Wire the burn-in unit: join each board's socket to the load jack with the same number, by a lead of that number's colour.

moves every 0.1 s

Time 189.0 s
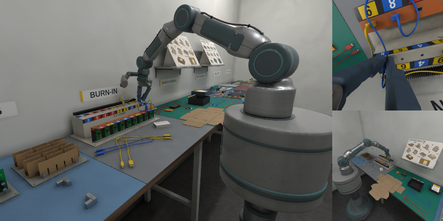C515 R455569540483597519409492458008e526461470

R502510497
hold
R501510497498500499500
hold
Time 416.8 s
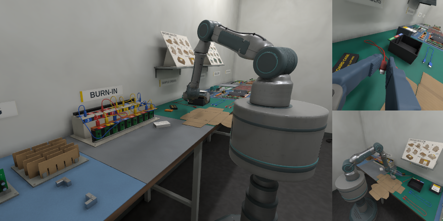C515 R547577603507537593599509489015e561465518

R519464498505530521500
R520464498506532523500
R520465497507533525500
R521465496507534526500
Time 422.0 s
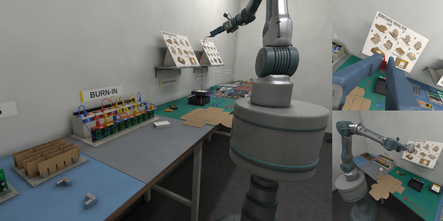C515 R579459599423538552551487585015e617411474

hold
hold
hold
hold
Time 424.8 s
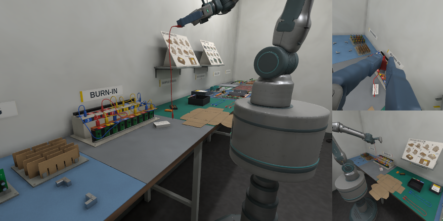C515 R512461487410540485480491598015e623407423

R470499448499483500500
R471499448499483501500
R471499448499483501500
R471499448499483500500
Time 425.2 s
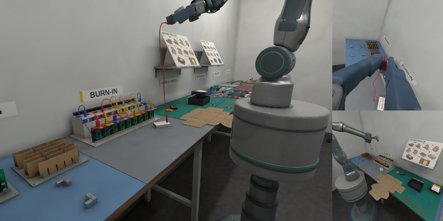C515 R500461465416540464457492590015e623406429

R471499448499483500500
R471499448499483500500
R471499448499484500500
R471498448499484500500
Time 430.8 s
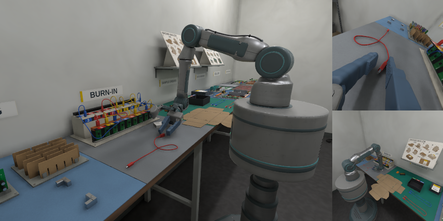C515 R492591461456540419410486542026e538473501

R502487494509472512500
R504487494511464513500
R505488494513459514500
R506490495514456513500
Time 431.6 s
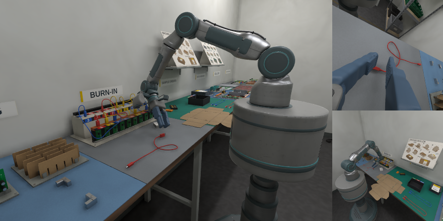C515 R496583458536567435440463429026e527465477

R505488500515452502500
R504488500515452499500
R503488501515453497500
R502487502515453494500
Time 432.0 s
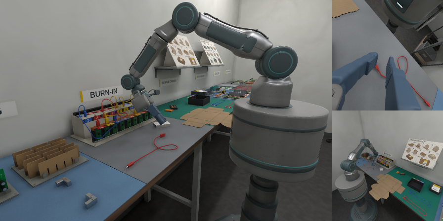C515 R497578458564576487502482402026e522462456

R502486502515453491500
R501486502516454489500
R501487502517457488500
R501492502515462487500
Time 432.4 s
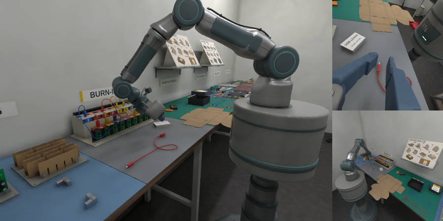C515 R496572459562563547562498421026e520462434

R501499502513468486500
R501510503510477488500
R503519503507486490500
R504526504504493493500
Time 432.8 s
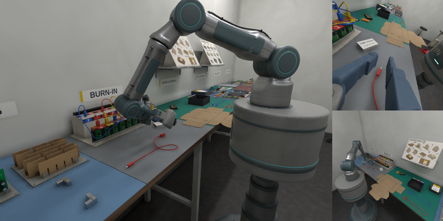C515 R496576460549544575585495447026e518470422

R504530505502498496500
R505528504501500497500
R504524503
R503516502500500499500
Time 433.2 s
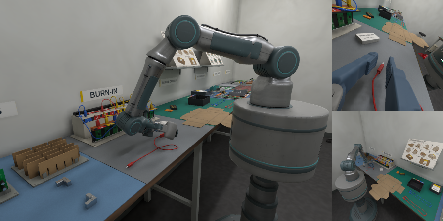C515 R497588461550539577586492449026e514483422

R503509501
R502503501
hold
hold
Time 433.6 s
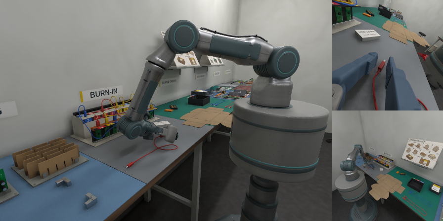C515 R497591462550539577586491449026e514485422

hold
hold
hold
R502499501
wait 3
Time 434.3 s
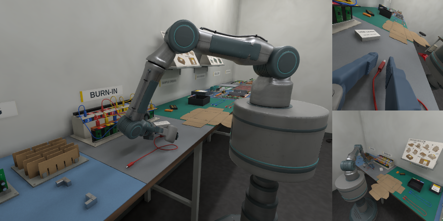C515 R497591462550539577586491449026e514485422

R502498501500508500500
R503499502500515500500
R504499503500518500500
R504499501500516500500
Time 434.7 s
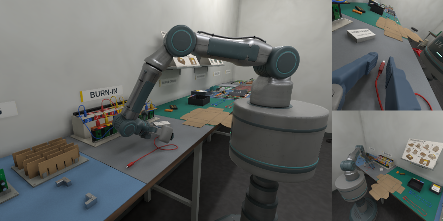C515 R498591463563539568576491435026e512489427

R503498500500510500500
R502499500500504500500
hold
hold
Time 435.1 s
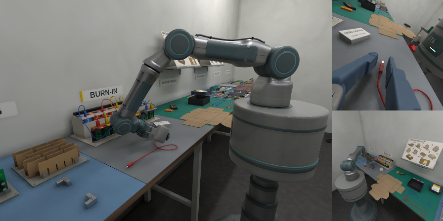C515 R498591462569539561569491428026e512491430

hold
R502501501
R502504501
R502505501
R501504500
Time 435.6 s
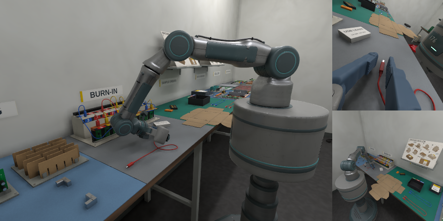C515 R498593463569539561569491428026e511492430

R501504500
R501505500
R502505500
R502505500
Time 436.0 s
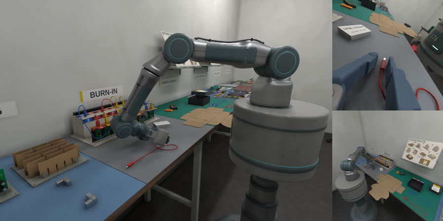C515 R498595463569539562569491428026e511494430

R501499500
hold
hold
hold
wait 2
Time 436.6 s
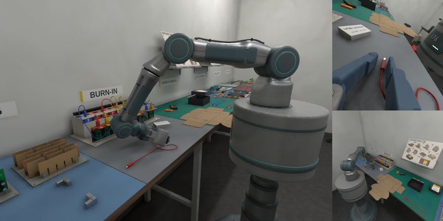C515 R498595463569539562569491428026e511494430

R502499500500499500500
hold
R501499500
R500499501
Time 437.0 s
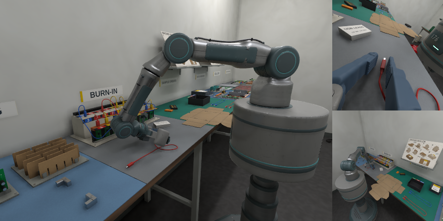C515 R498595463568539562570492429026e511494429

R500499501499500500474
hold
hold
hold
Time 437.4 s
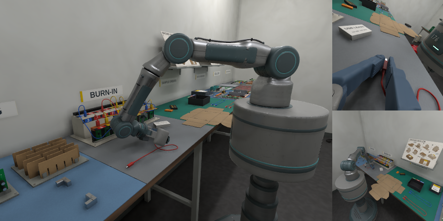C515 R498595463568539562570491429009e511494430

hold
hold
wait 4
R502495500
R501491501501500501500
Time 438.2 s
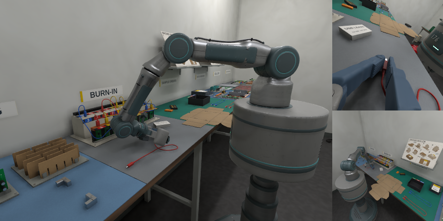C515 R498594463568539562570491429009e511493430

R500485501502501503500
R498481502503503506500
R494476504507507513500
R490473506511512520500
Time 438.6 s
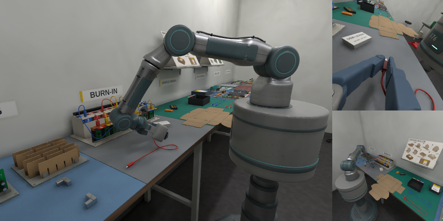C515 R496587464567542561567502426009e512486431

R485473508515517528500
R481474509518521534500
R480475510520525537500
R478475511520527538500
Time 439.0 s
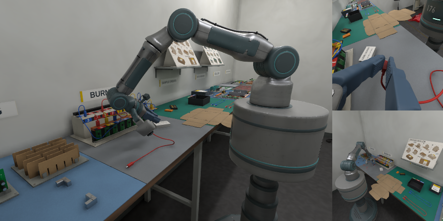C515 R489577467561558555531547417009e516472436

R478476511519529537500
R478476511518530537500
R478476511517532536500
R477475511516533535500
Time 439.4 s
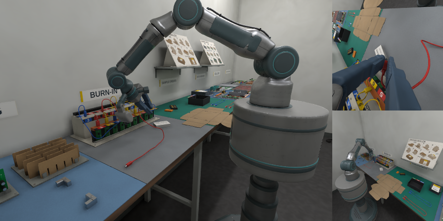C515 R479567472548574548464566434009e521459441

R475478513514535534500
R472483514513536534500
R469490516512537533500
R466497518511538532500
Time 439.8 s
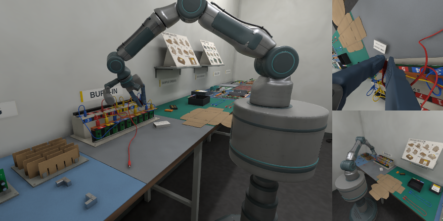C515 R466560477533585542412543481009e525453446

R463503520509537530500
R463507521507535527500
R468509518505530523500
R476511515504523518500
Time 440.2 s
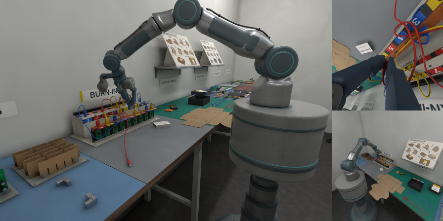C515 R451563485519591538406506532009e522459452

R484511509503515512500
R491511506501508506500
R496511503
R499510503500500501500
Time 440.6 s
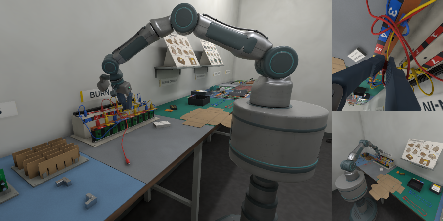C515 R445568488515592537411495546009e520465453

R500509501501500501500
R501507501
R500504501
R501501501
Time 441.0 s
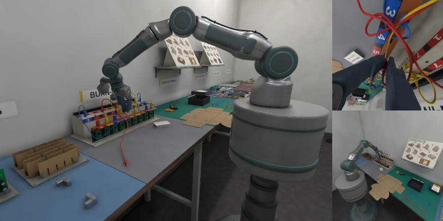C515 R445572489514591538412494546009e519467454

hold
R502499500
hold
hold
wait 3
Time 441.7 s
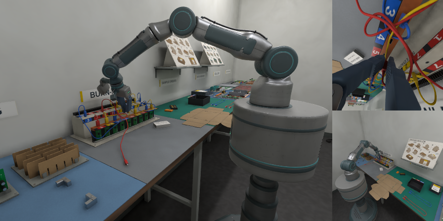C515 R445572489514592538412494546009e519467454

R507500497499501500500
R512501495
R510503496
R504505498
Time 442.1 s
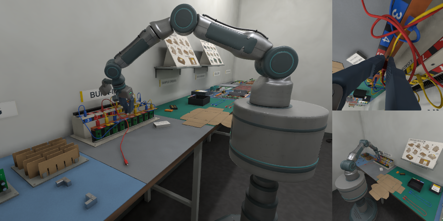C515 R448573487514592537412495547009e520465453

R502506500
R501503501
R499500502
R497499502
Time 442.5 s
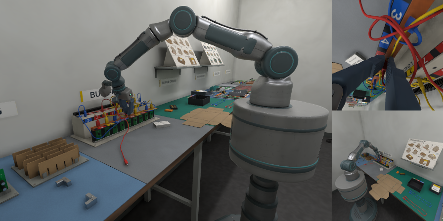C515 R447575488514592537412495547009e519467453

R495498502
R495498502
R495499503
R495499503
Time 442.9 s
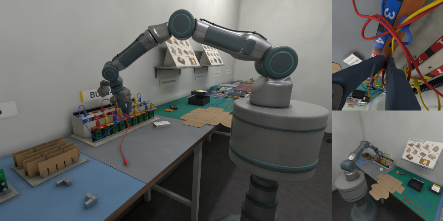C515 R444575489515592537412495547009e518469454

R495498502
R496498502
hold
hold
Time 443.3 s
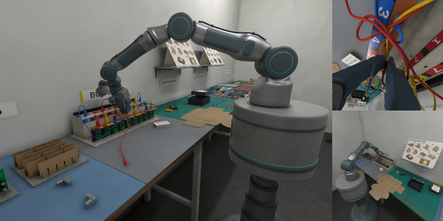C515 R442575489515592537412495547009e517472454

R505498499
R508498497
R510498497
R510498497
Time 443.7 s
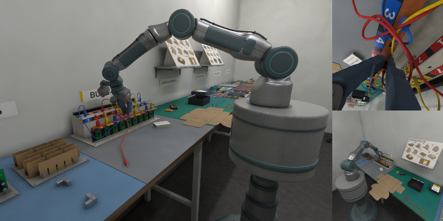C515 R445575488514592537412495547009e518469454

hold
hold
hold
hold
hold
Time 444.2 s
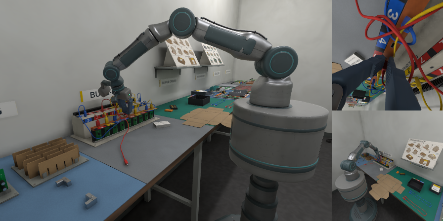C515 R446575488514592537412495547009e518468454

R501498499500501499500
R502500500
R503502502500500500500
R502501501
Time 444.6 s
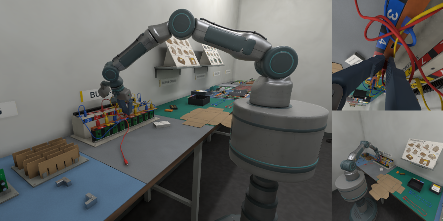C515 R446576488516592537412496548009e518469454

R500499499
R500500500
R502500502
R502501502
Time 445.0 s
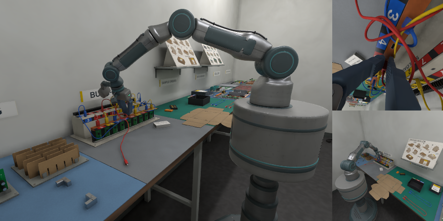C515 R446576488515592537412496548009e518469454

R501501501
R501503501
R501504501
R501504501
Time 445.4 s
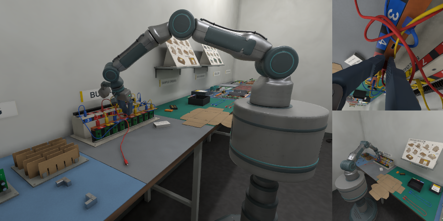C515 R446576488516592537412496548009e518470454

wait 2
R501505501
R501506501
R501509501
R501511501
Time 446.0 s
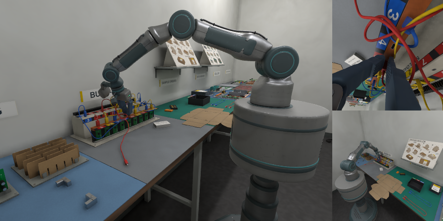C515 R446576488516591537412496548009e517470454

R501513501
R501515501
R501516500497499502500
R501516500495499503500
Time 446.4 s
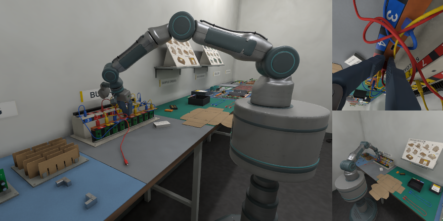C515 R446577488516592537412496548009e517471454

R501515500493499505500
R501515499492500505500
R501515498493500504500
hold
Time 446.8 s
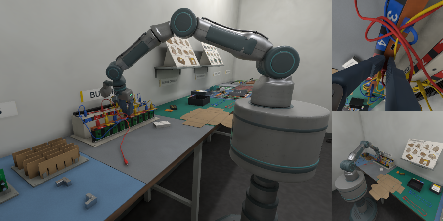C515 R446577488510595528413495548009e519468456

hold
hold
R500515498498499501500
hold
